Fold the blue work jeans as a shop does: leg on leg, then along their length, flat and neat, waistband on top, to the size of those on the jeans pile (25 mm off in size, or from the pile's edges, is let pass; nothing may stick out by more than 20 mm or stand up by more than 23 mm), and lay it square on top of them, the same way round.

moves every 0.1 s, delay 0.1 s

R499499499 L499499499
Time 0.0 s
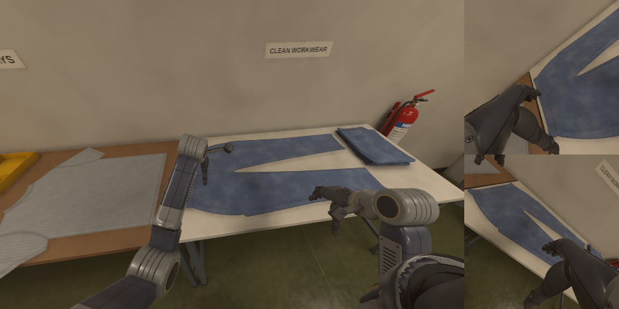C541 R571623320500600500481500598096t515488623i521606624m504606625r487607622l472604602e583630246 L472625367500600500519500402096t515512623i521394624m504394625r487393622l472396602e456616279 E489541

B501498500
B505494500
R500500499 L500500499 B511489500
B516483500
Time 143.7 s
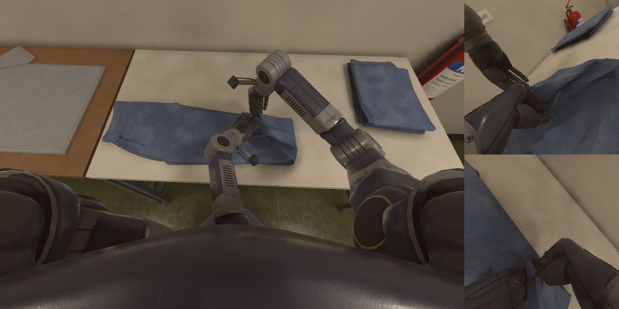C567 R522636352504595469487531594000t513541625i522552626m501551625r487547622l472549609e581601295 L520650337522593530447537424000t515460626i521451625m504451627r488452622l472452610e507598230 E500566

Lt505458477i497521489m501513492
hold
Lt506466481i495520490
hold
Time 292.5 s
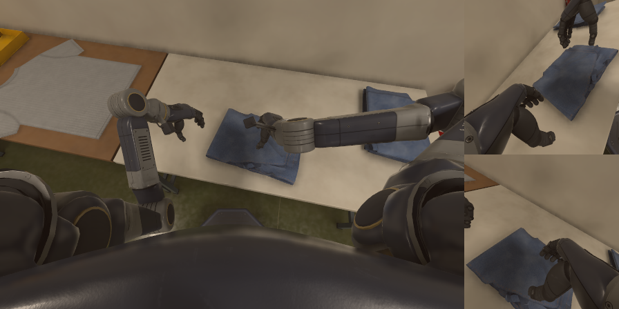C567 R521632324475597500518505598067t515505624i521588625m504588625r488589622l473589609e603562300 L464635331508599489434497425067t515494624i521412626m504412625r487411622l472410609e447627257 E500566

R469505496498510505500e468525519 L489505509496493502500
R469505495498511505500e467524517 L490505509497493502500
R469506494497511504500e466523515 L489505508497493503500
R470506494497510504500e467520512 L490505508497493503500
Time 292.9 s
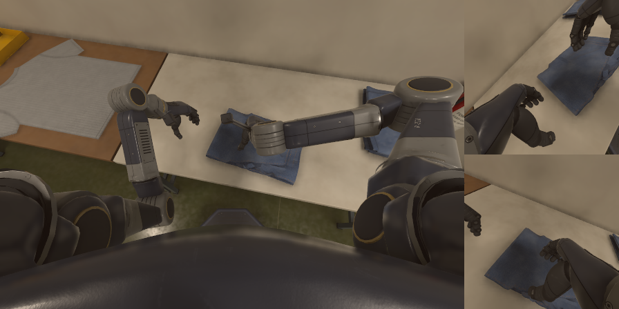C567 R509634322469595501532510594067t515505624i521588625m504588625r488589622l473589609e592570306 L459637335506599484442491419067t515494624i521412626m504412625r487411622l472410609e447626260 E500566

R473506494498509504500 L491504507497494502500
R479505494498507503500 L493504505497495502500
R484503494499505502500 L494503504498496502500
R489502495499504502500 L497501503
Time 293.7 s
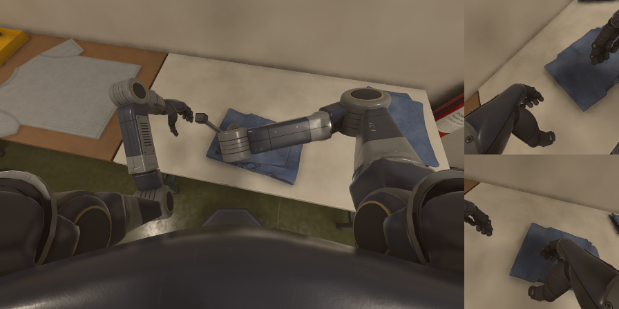C567 R493637319462593502547517587067t515505624i521588625m504588625r488589622l473589609e575582310 L454640339504598478452483414067t515494624i521412626m504412625r487411622l472410609e446625264 E500566

hold
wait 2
R502500499 L501500499
hold
L501499499
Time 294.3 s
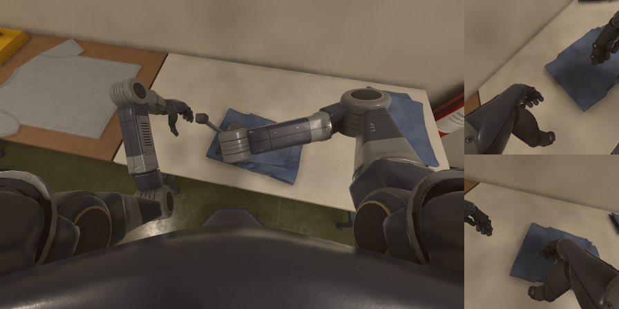C567 R494637319462592502547517587067t515505624i521588625m504588625r488589622l473589609e576582310 L454640339504598479452483414067t515494624i521412626m504412625r487411622l472410609e446625264 E500566

R500499499
hold
hold
B500501496
B501503490
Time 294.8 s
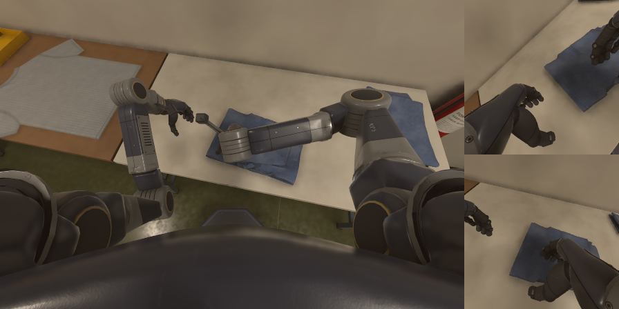C567 R494637319462592502547517587067t515505624i521588625m504588625r488589622l473589609e575582310 L454640339504598479452483414067t515494624i521412626m504412625r487411622l472410609e446625264 E500566

B502505482
L500500499 B502507475
B502510468
B503512461
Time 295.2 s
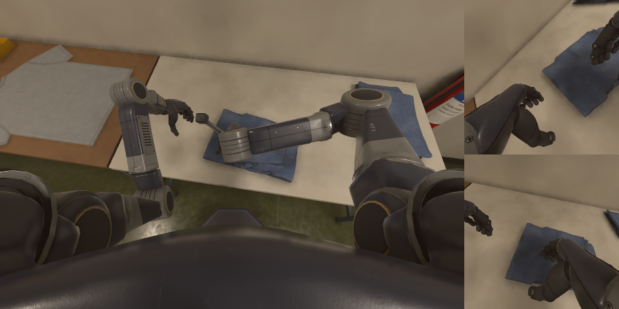C567 R493637319462592502547517587067t515505624i521588625m504588625r488589622l473589609e575582311 L454640339504598479452483414067t515494624i521412626m504412625r487411622l472410609e446625264 E500566

B504513455
B505515449
B506517443
B506518438
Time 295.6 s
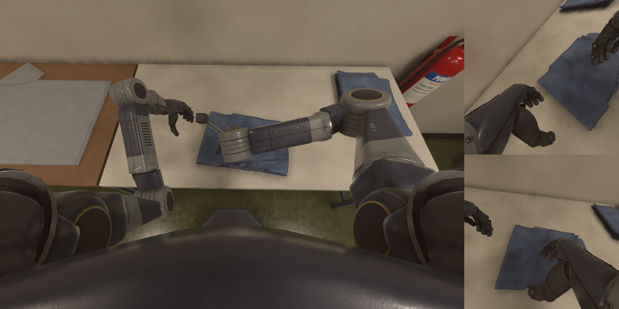C567 R493637319462592502547517587067t515505624i521588625m504588625r488589622l473589609e575582310 L454640339504598479452483414067t515494624i521412626m504412625r487411622l472410609e446625265 E500566

B506519434
B507520429
B507521426
B507522423
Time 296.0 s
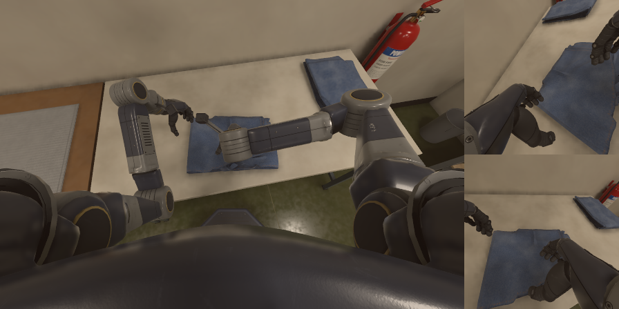C567 R494637319462592502547517587067t515505624i521588625m504588625r488589622l473589609e574582312 L454640339504598479452483414067t515494624i521412626m504412625r487411622l472410609e446625263 E500566

B508523421
B508524419
B508524418
B508523418
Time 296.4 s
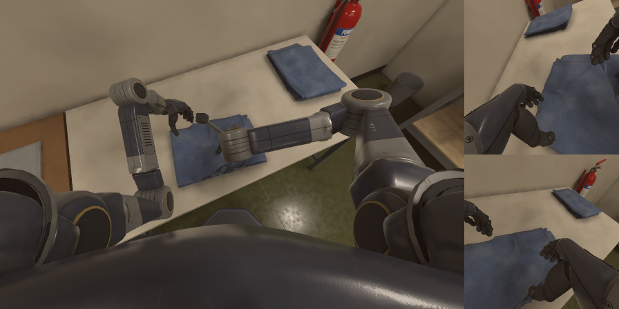C567 R494637319462592502547517587067t515505624i521588625m504588625r488589622l473589609e574582312 L454640339504598478452483414067t515494624i521412626m504412625r487411622l472410609e446625262 E500566

B509523419
B508523420
B508523421
B507522423
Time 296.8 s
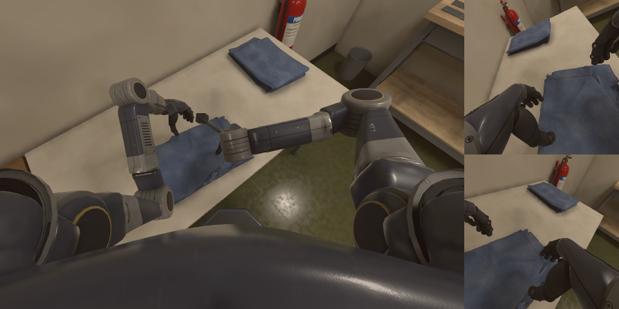C567 R494637319462592502547517587067t515505624i521588625m504588625r488589622l473589609e574582312 L454640339504598478452483414067t515494624i521412626m504412625r487411622l472410609e446625262 E500566

B507521426
B507520431
B506519435
B506518439
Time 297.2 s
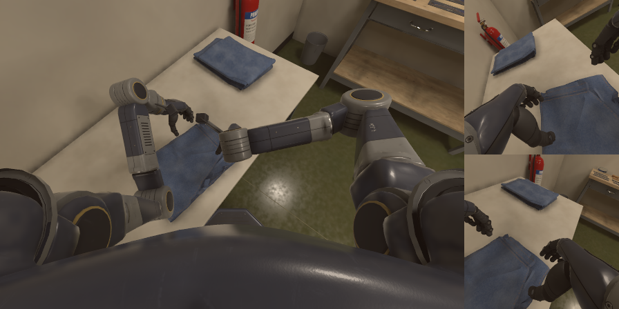C567 R494637319462592502547517587067t515505624i521588625m504588625r488589622l473589609e575582312 L454640339504598479452483414067t515494624i521412626m504412625r487411622l472410609e447625263 E500566

B505516444
B505514450
B504513457
B503511463
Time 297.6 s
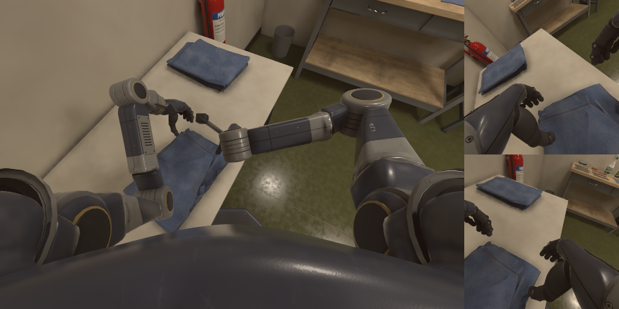C567 R494637319462592502547517587067t515505624i521588625m504588625r488589622l473589609e575582311 L455640339504598478452483414067t515494624i521412626m504412625r487411622l472410609e447625263 E500566

B502509470
B502507477
B501505484
B501502491
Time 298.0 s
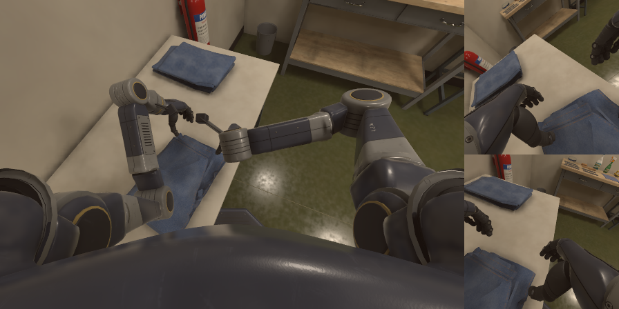C567 R494637319462592502547517587067t515505624i521588625m504588625r488589622l473589609e576582310 L455640339504598479452483414067t515494624i521412626m504412625r487411622l472410609e447625264 E500566

hold
hold
hold
hold
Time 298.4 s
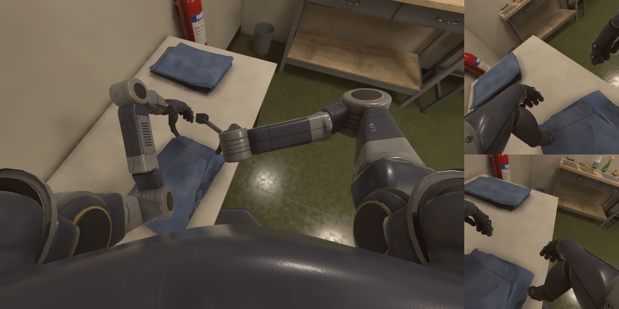C567 R493637319462592502547517587067t515505624i521588625m504588625r488589622l473589609e575582310 L454640339504598478452483414067t515494624i521412626m504412625r487411622l472410609e446625264 E500566

L500503499
L500508499
L501514500499500501500
L501519500498500501500
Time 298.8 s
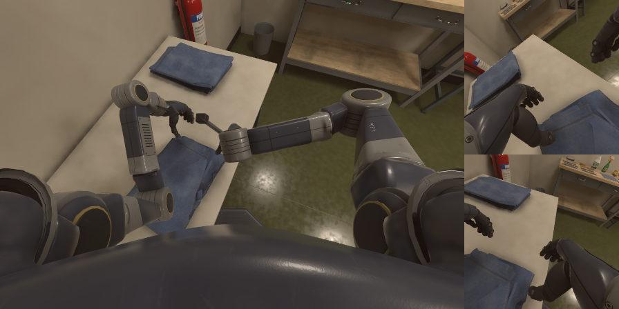C567 R494637319462592502547517587067t515505624i521588625m504588625r488589622l473589609e576582310 L454642339504598478452483414067t515494624i521412626m504412625r487411622l472410609e447625263 E500566

L501522500498500501500
L501523500
L501524500499500501500
L501523500498500501500
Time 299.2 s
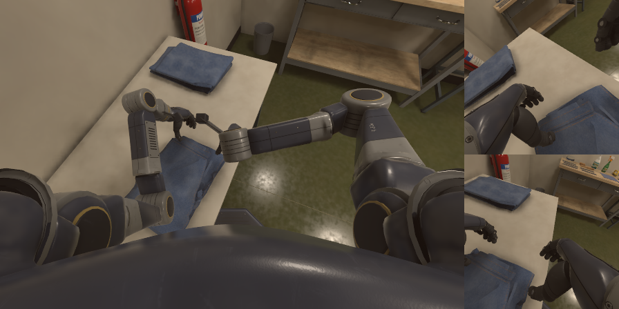C567 R494637319462592502547517587067t515505624i521588625m504588625r488589622l473589609e575582310 L455653340503597475453479414067t515494624i521412626m504412625r487411622l472410609e447626261 E500566

L501522500498500501500
L500521500
L500516499500500501500
L500510499500499501500
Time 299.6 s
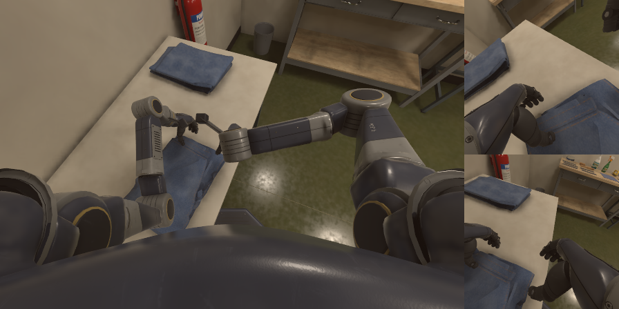C567 R494637319462592502547517587067t515505624i521588625m504588625r488589622l473589609e575582310 L455663340501596473453476415067t515494624i521412626m504412625r487411622l472410609e447627259 E500566

L501508499
L501509499500500500500
L500508499
L500507499
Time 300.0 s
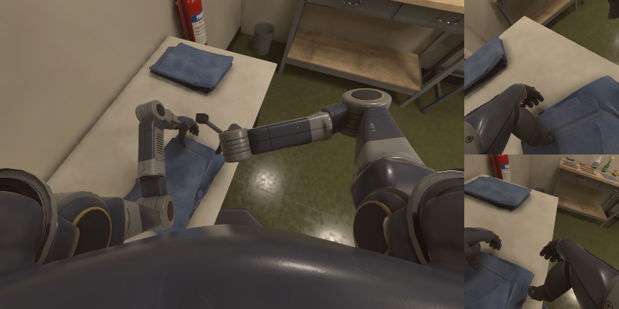C567 R494637319462592502547517587067t515505624i521588625m504588625r488589622l473589609e575582310 L455667340501596472453476415067t515494624i521412626m504412625r487411622l472410609e447627258 E500566

L500507499
L500506499
L500505499
L500505499
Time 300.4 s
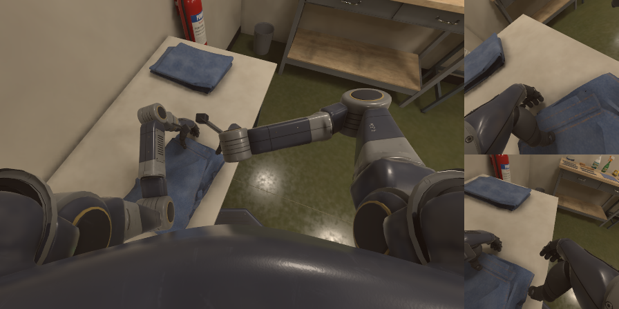C567 R494637319462592502547517587067t515505624i521588625m504588625r488589622l473589609e575582310 L455670340501596472453476415067t515494624i521412626m504412625r487411622l472410609e447627258 E500566

L501504499
L501503499
L500502499
hold
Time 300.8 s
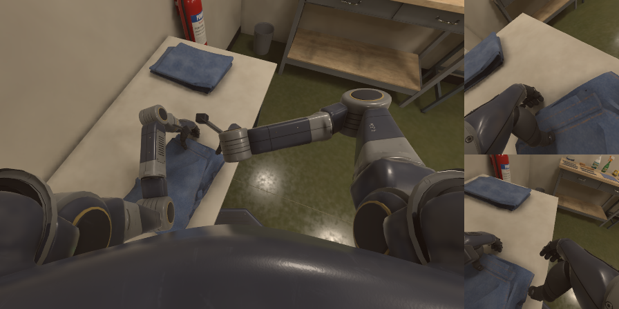C567 R494637319462592502547517587067t515505624i521588625m504588625r488589622l473589609e575582310 L455671340501596472454476415067t515495624i521412626m504412625r487411622l472410609e447627257 E500566

hold
Lm500499500
L500500498t500490500i500507500m500508500r500508500l500508500
L499500497t500487500i500511500m500512500r500512500l500512500
L499500497501500500500t500487500i500511500m500512500r500512500l500511500
L499500497t500499500i499500500m500501500r500505500l500504500
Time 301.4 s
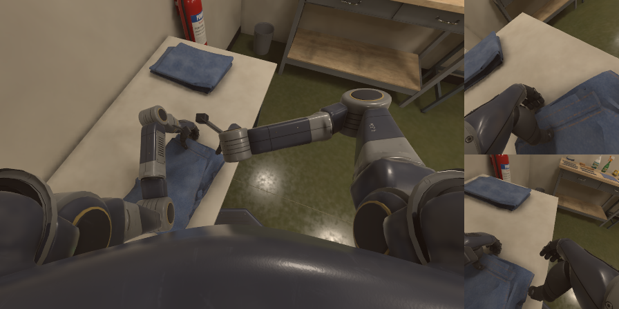C567 R494637319462592502547517587067t515505624i521588625m504588625r488589622l473589609e575582310 L454672339501596472454476415052t515487624i521420626m504421625r487420622l472420609e447627257 E500566

L499500497500500500500t500489499i499504499m500502499r500505500l500504500
L499500497499500501500t500499500i500504500m500503500r500503500
L499500497498500501500t500496500m500505500
L500500498498500501500t500495500i500502500m500501500r500503500l500503500
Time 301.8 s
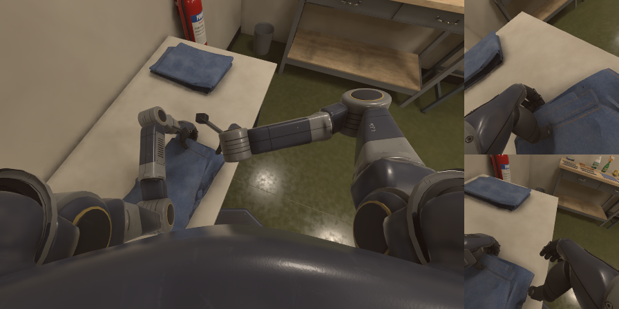C567 R494637319462592502547517587067t515505624i521588625m504588625r488589622l473589609e575582310 L454672338500596471454475415042t515483624i521425626m504426625r487426622l472424609e447627256 E500566

L499500497497500502500t501481497i500508499m500504499r500504500l500503500
L499500497497500502500t502474494i500513497m500506498r500504500l500504500
L499500497497500501500t502479495i500511498r500504500l500503500
L500500497497500501500t501489498i500506499m500505500r500505500l500505500
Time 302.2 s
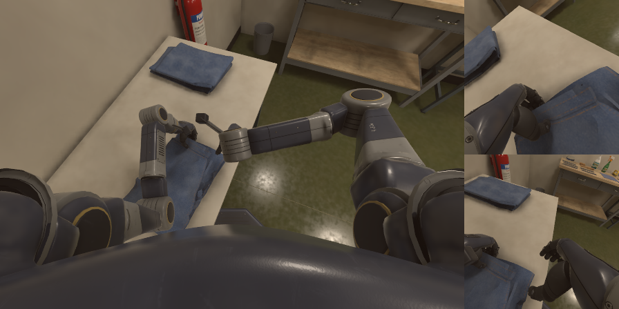C567 R494637319462592502547517587067t515505624i521588625m504588625r488589622l473589609e576582310 L453672337498595467454470416023t516469623i521433624m504429624r487430622l473428609e447627258 E500566

L500501498498500502500t500497500i500503500r500505500l500505500
Lt500500501i500502500
Lt500501500r500503500l500504500
Lt500501500r500503500
